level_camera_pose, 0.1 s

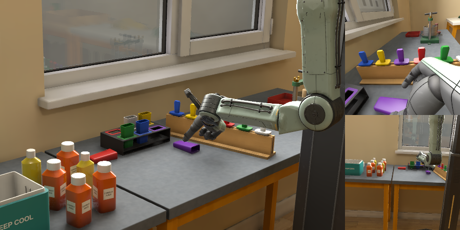R 99 639 1875, -48 74 46, 69 0 73, 40, tips 19 15 149, 19 97 150, 8 52 90, -13 48 79. Base. Camera 702, 1 29 96, 100 -3 0
R525660719452574546569500573040t500500500i500500500m500500500r500500500 B500500500

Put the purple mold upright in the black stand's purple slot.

R525660719451574546569500573041i500501500
